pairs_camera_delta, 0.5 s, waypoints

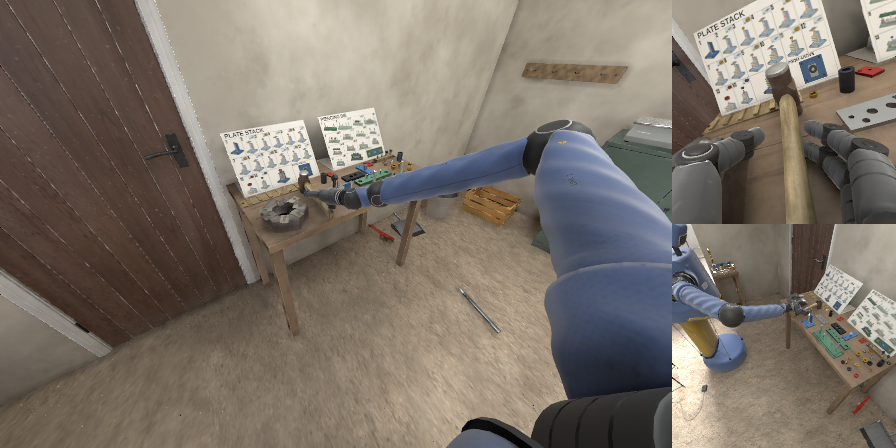R -96 -132 1000, -62 -16 77, 78 1 63, 49, tips 0 -37 176, 15 36 178, -15 35 178. Base. Head -14 38. Camera 1369, 0 -78 -62

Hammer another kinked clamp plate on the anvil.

position x=+2 y=-1 z=+2 grip=+1 thumb thumb_x=+0 thumb_y=+0 thumb_z=+0 index index_x=+0 index_y=+0 index_z=+0 middle middle_x=+0 middle_y=+1 middle_z=+0 | base forward=+0 left=+0 turn_left=+0.0 | head pan=+0.4 tilt=+0.4
